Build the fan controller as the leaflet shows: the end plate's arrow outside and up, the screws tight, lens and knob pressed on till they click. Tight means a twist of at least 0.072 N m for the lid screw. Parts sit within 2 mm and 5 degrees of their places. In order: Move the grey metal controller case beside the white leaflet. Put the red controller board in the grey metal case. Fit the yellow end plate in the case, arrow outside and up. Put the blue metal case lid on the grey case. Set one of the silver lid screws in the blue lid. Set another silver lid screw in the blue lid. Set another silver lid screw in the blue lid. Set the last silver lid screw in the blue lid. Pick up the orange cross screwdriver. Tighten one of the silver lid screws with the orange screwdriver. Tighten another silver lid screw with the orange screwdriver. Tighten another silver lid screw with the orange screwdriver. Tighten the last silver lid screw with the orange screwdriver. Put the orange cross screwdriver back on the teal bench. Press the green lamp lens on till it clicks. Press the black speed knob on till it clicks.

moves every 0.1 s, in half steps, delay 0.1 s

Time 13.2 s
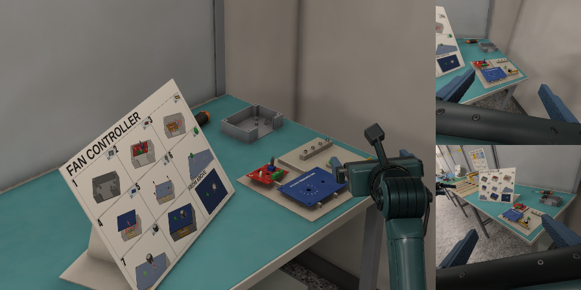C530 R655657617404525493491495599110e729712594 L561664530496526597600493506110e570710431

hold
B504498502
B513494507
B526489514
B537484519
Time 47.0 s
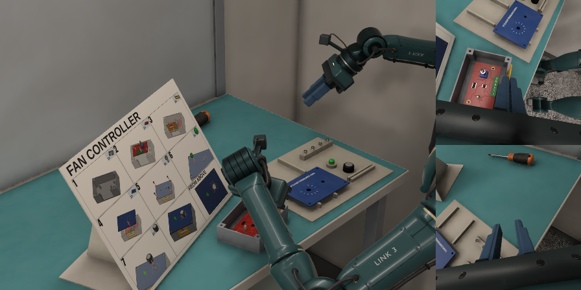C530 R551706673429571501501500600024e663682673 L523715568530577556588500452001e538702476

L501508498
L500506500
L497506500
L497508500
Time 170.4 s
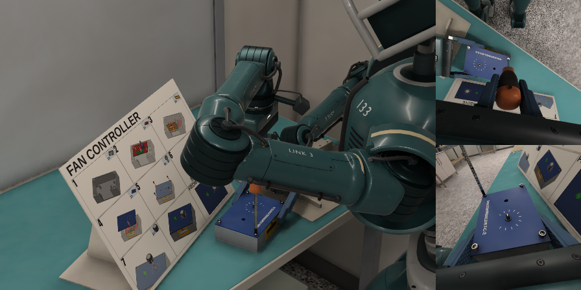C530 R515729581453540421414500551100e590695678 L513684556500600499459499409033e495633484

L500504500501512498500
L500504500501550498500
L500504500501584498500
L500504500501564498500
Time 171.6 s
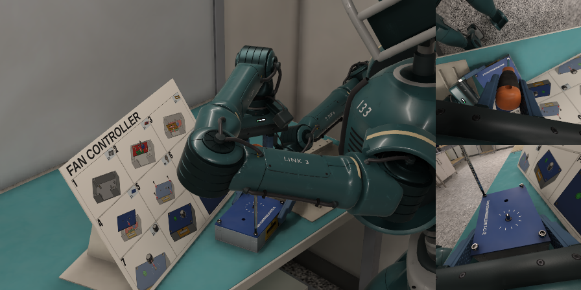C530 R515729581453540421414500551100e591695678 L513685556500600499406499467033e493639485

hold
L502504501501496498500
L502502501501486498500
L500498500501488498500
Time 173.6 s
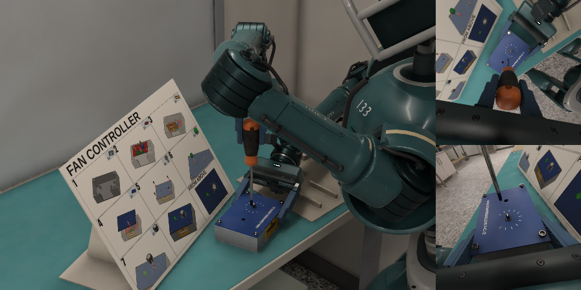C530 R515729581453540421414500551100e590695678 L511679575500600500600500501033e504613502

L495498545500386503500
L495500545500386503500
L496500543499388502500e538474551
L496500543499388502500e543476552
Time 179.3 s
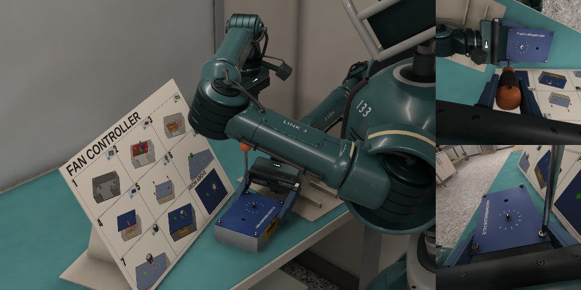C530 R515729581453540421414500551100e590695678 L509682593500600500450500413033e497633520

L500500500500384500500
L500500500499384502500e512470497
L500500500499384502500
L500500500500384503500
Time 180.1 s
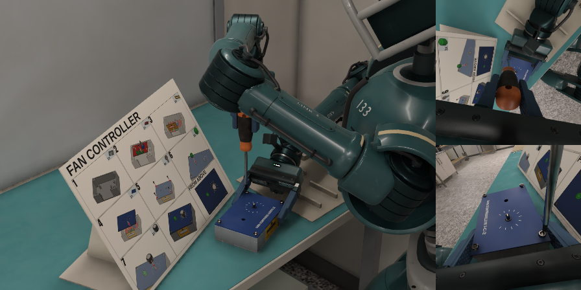C530 R515729581453540421414500551100e590695678 L509682593500600500595500469033e503620519

L498500499499384502500
L500500500499384502500
L500500500499384502500
L500500497499384502500e534464509
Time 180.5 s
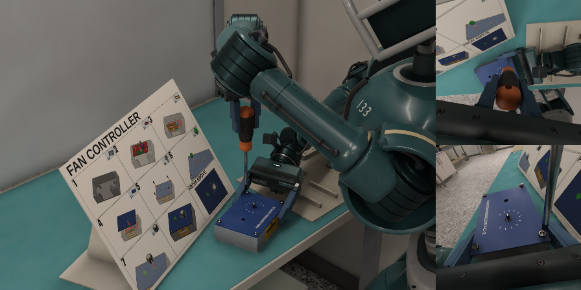C530 R515729581453540421414500551100e590695678 L509682594500600500583500555033e507614520

L498500499499384502500
L500500500499384502500
L500500500498384503500
L500498500498384503500
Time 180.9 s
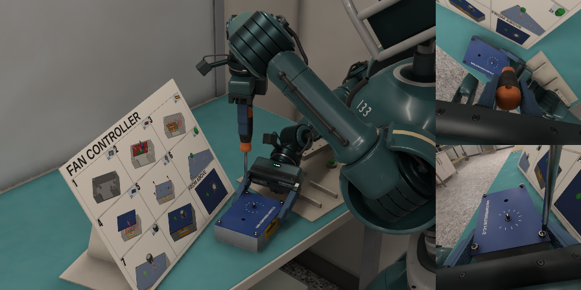C530 R515729581453540421414500551100e590695678 L509682593500600500509500600033e515606522

L500498500500394503500
L498500499502434501500
L498500499500478500500
hold
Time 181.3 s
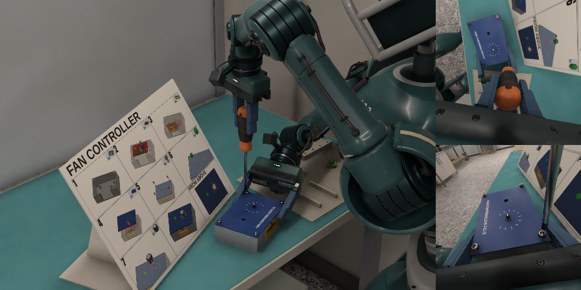C530 R515729581453540421414500551100e590695678 L509682593499600500440500580033e522601525

hold
L503500500500500500500
L504502501
L506502502
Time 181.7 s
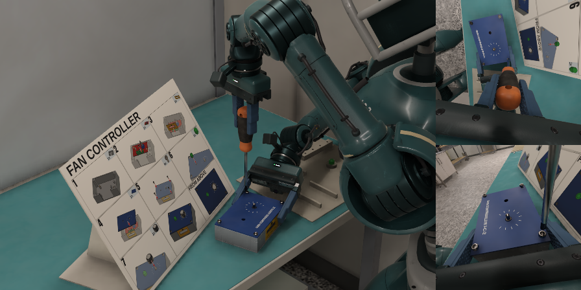C530 R515729581453540421414500551100e590695678 L509682593500600500439500579033e522601525

L504502501
L503504500
L500508500
L500508500
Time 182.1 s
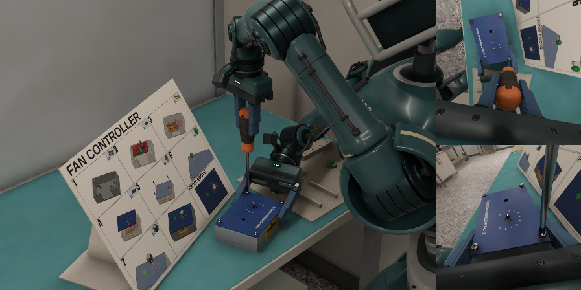C530 R515729581453540421414500551100e590695678 L510683594500600500439500579033e522601525

L501508498500508500500
L500508500501550498500
L500508500500594497500e466524491
L500508500500612497500e463528488
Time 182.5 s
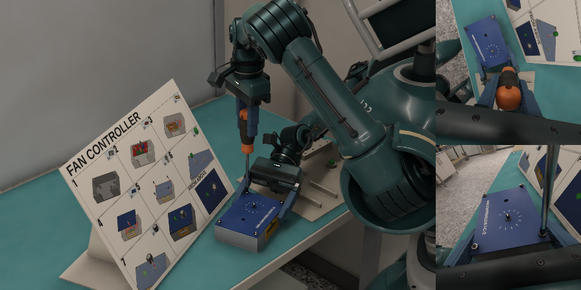C530 R515729581453540421414500551100e590695678 L510683594499600500462500592033e520602525

L500508500500616497500e459532488
L500508500500618497500e459536488
L500506500501618496500e462538487
L500506500501618496500
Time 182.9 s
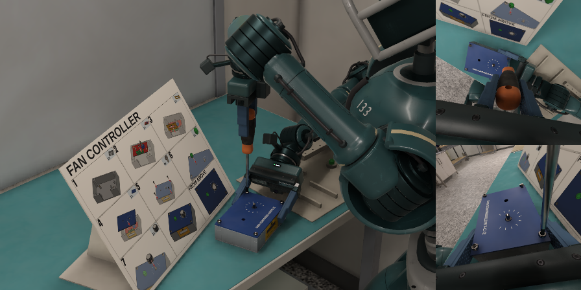C530 R515729581453540421414500551100e590695678 L510683594499600500547501588033e513609522

L502506501502618497500
L502506501502616497500
L502506501501616496500e474534494
L502506501501618496500
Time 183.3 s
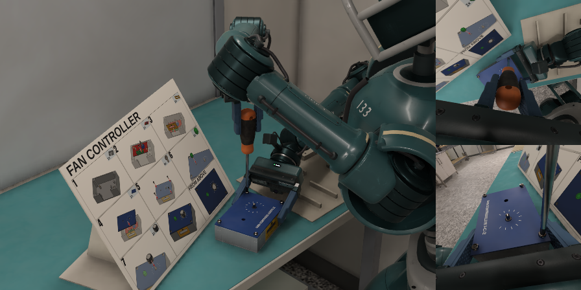C530 R515729581453540421414500551100e590695678 L510684594499600500598501519033e506616520

L502506501501618496500
L502506501501618496500
L502506501502618494500e481532495
L502506501502618494500
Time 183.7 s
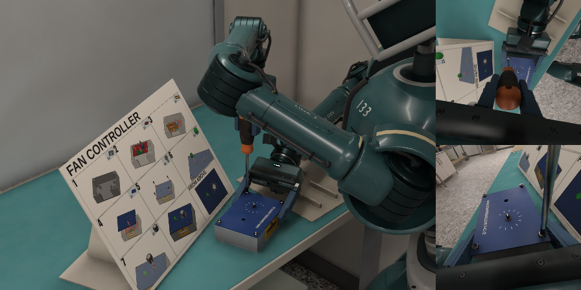C530 R515729581453540421414500551100e590695678 L510684594499600499576500434033e501624520

L502506501501618496500
L502506501501618496500
L502506501501618496500
L502506501501618496500e490526500
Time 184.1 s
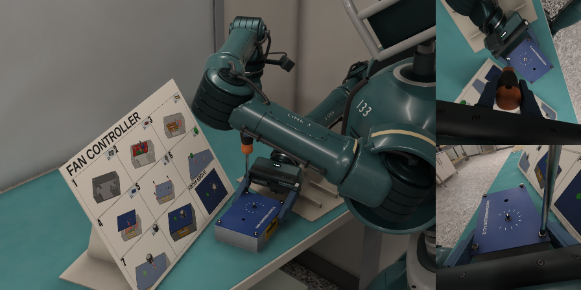C530 R515729581453540421414500551100e590695678 L510684594499600499496499400033e498630521

L502506501501618496500
L502506501501618496500
L500506500501608496500
L500506500502566497500
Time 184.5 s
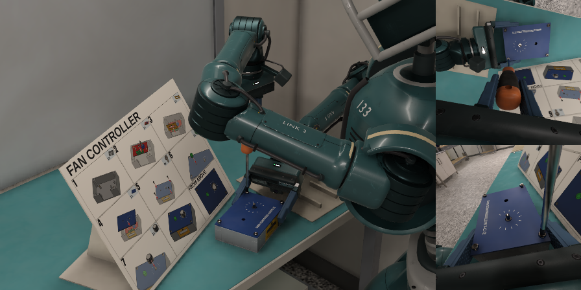C530 R515729581454540421414500551100e590695678 L510684594499600499420499440033e496635521

L503506500502524497500
L502506501
hold
L502504501
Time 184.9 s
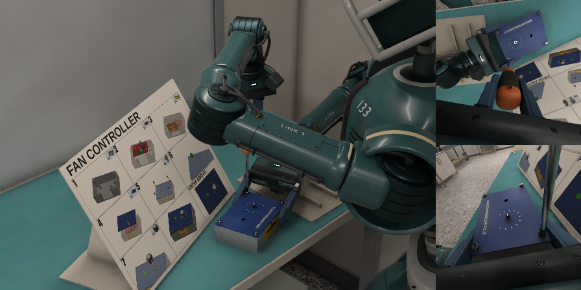C530 R515729581454540421414500551100e590695678 L510684593499600499410499456033e496637521

L502498501
L502494501501492498500
L502492501501452498500e504484495
L502496501500406500500e507476495
L500500500499388502500
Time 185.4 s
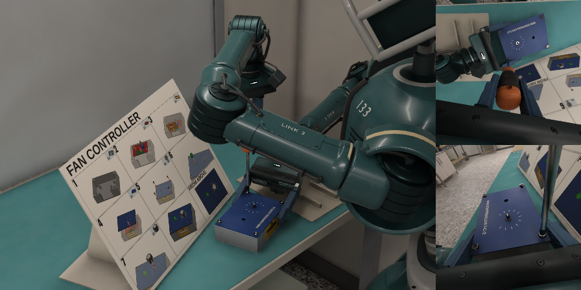C530 R515729581454540421414500551100e590695678 L510683594500600500418500443033e496635521

L500500500499386502500
L500500500502384501500
L498500499502384501500e511470496
L498498499499384502500
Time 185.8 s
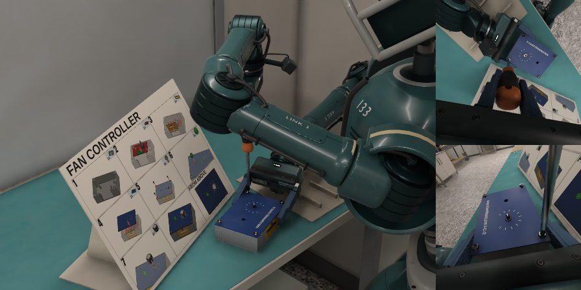C530 R515729581454540421414500551100e590695678 L510683594500600500492500400033e498631520

L500500500499384502500
L500500500500384500500
L500500500500384500500e517470498
L500500500499384502500
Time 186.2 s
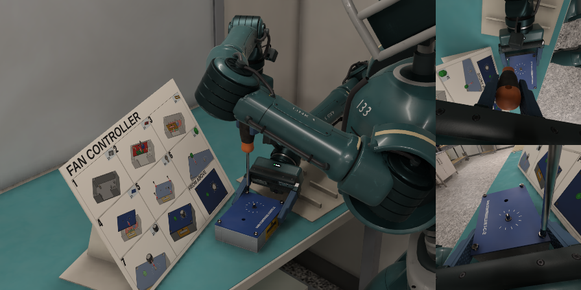C530 R515729581454540421414500551100e590695678 L510683594500600500573500431033e500624520

L500498500499384502500
L500500500499386502500
L500500500499384502500e525464504
L498500499499384502500
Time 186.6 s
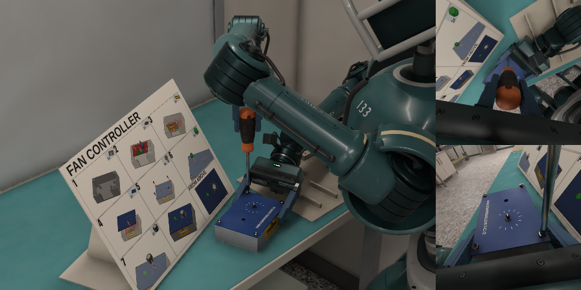C530 R515729581454540421414500551100e590695678 L510683594500600500599500514033e505618520

L498500499500384503500
L500500500499384502500
L500500500499384502500e537466512
L500500500498384503500
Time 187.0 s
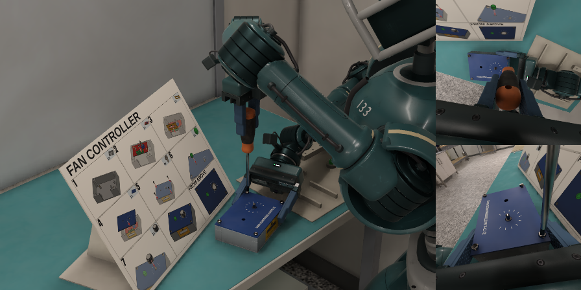C530 R515729581454540421414500551100e590695678 L510683594500600500551500586033e511610521

L501500498498384503500
L498498499500384503500
L498500499500394503500
L500506500500434500500
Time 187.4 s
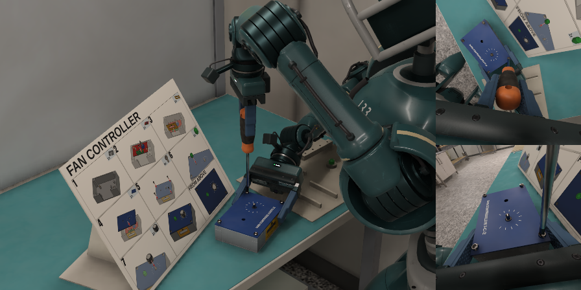C530 R515729581454540421414500551100e590695678 L510683594499600500465500594033e519603524

L500510500500486500500
L500508500500546500500
L500508500500594497500
L500508500500614497500e460528486
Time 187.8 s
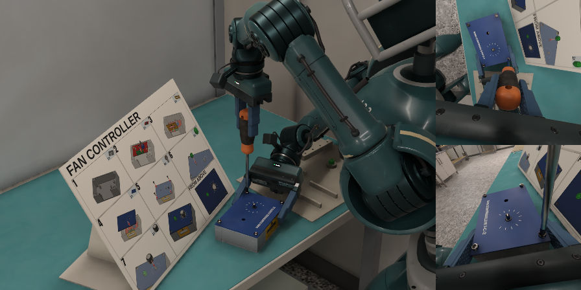C530 R515729581454540421414500551100e590695678 L510683594499600500452500588033e521602525

L500508500500620497500e462530487
L500508500502620497500e460534486
L500508500501618496500
L500506500502618497500
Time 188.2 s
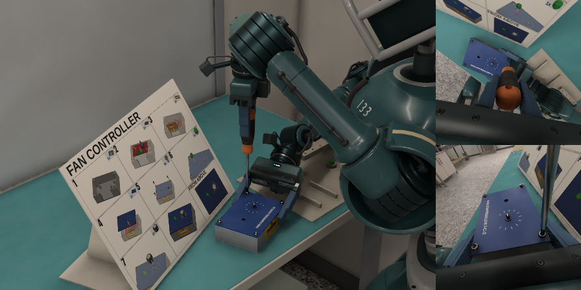C530 R515729581454540421414500551100e590695678 L510684594499600500537501593033e513609522

L500506500502620497500
L500506500501620496500
L500506503501620496500e474536494
L502506501502618497500
